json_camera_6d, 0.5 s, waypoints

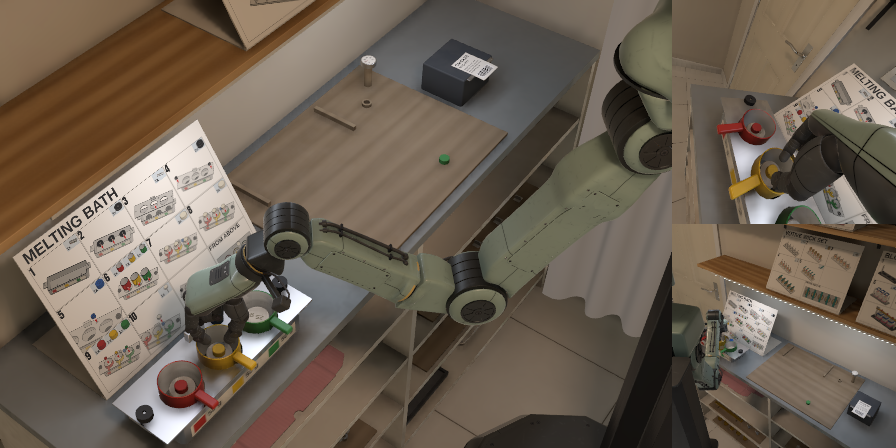R -198 188 1651, 0 69 72, -100 3 -4, 8, tips 19 38 148, 21 77 149, 8 54 76, -13 52 68. Base. Camera 1422, 0 -69 -72
{"arm": {"position": [-0.198, 0.188, 1.651], "rotation": [0.050, 0.722, -0.691, -0.999, 0.033, -0.038], "gripper": 0.008, "thumb": [0.019, 0.038, 0.148], "index": [0.021, 0.077, 0.149], "middle": [0.008, 0.054, 0.076], "ring": [-0.013, 0.052, 0.068]}, "base": [0.000, 0.000, 0.000]}

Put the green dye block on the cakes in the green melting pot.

{"arm": {"position": [-0.198, 0.174, 1.636], "rotation": [0.051, 0.722, -0.690, -0.999, 0.034, -0.038], "gripper": 0.012, "thumb": [0.019, 0.034, 0.148], "index": [0.020, 0.078, 0.149], "middle": [0.008, 0.052, 0.085], "ring": [-0.013, 0.049, 0.079]}, "base": [0.000, 0.000, 0.000]}
